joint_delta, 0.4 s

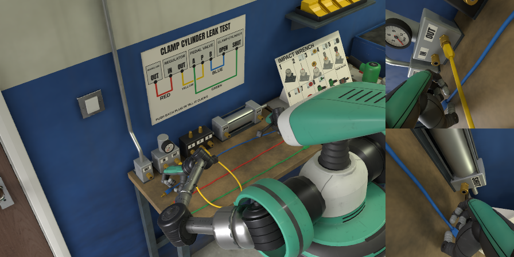R joints 86 54 -109 87 34 -64 62, 571 -391 -1, -9 -46 -88, 98 -20 1, 7, tips 17 31 106, 18 63 108, 7 43 74, -10 41 66, -22 39 59. L joints 62 27 -75 83 15 -89 56, 576 175 -1, -7 46 -89, -99 -16 -1, 7, tips 17 -31 106, 18 -63 107, 6 -43 74, -10 -41 66, -21 -39 60. Torso joints 269. Base. Camera -374 671 1139, 66 -43 -62, -58 -81 -6

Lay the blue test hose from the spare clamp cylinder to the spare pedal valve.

R500499500498500501500493t500505500i500495500m500500500r500500500l500500500 L499499499498501501499493t500495501i500505500m500500500r500500500l500500500 B500500500
